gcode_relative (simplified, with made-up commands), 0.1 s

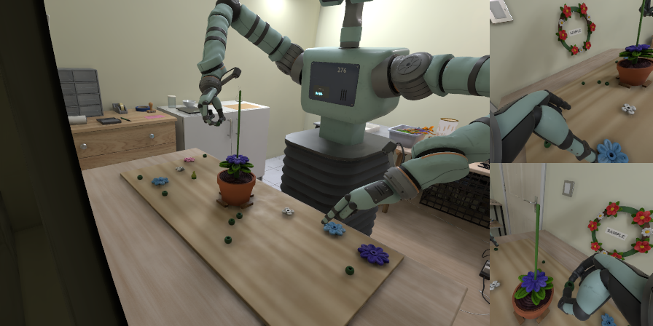R 514 -55 1023, -17 47 -87, 94 35 1, 6, tips 15 26 90, 15 50 92, 5 38 54. L 440 314 908, -7 -50 -86, -99 13 0, 54, tips 13 6 105, 12 -84 105, 5 -37 62. Camera 901 557 1207, -58 -72 -37, -79 61 5

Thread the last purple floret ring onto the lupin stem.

T1 G91 G1 X0.3 Y6.5 Z21.8 A0.0 B0.0 C-2.1 S0.0
T2 G91 G1 X-7.0 Y20.8 Z-5.7 A0.2 B-0.2 C-0.1 S53.7
